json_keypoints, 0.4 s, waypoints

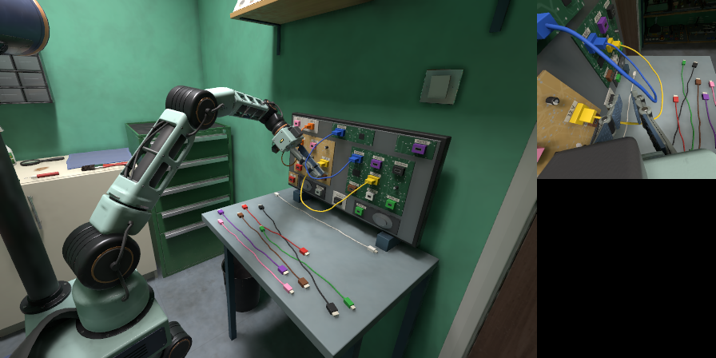R 656 -64 203, 17 -74 -65, -97 -25 2, 23. Base. Camera -14 -516 488, 65 67 -37, 72 -69 2
{"arm": {"points": [634.9, 24.6, 281.2, 676.3, -58.5, 202.3, 634.7, -69.2, 203.3]}, "base": [0.0, 0.0, 0.000]}

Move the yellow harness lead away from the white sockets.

{"arm": {"points": [648.8, -1.5, 235.9, 676.8, -95.0, 162.9, 633.8, -97.4, 162.2]}, "base": [0.0, -0.1, 0.000]}
